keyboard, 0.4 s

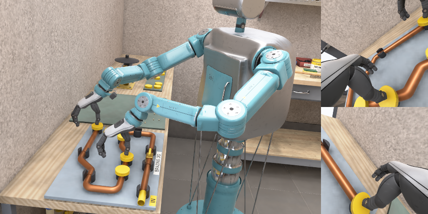R -266 571 1190, 2 100 -1, -98 2 -20, 64, tips 14 7 124, 24 86 125, 7 85 126. L -117 571 961, 2 100 1, 98 -2 19, 64, tips 14 -7 124, 24 -85 126, 6 -86 125. Base. Camera 634, 3 37 93, 100 -8 0

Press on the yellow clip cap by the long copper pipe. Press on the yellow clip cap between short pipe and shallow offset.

R> d11 r40 w9 q1 x4 thumb 1 1 0 L> d5 r40 w13 x3 thumb 1 -1 -1
